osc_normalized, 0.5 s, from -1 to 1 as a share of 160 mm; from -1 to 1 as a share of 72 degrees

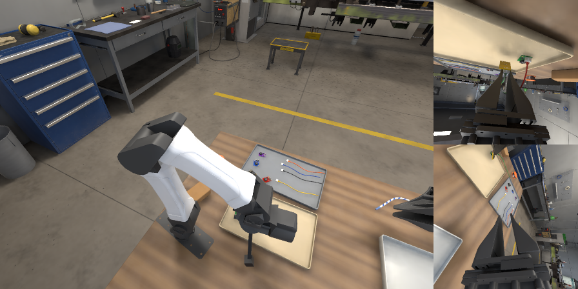R 380 -165 172, -6 91 -41, 23 41 88, 19. L 212 154 48, 65 28 -70, -38 92 1, 12. Camera -95 50 649, 57 43 -70, 61 -80 0

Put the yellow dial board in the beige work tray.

[0.000, 0.000, 0.000, 0.000, 0.000, 0.000, 0.49, -0.005, 0.017, -0.041, 0.000, 0.000, 0.000, 0.95]
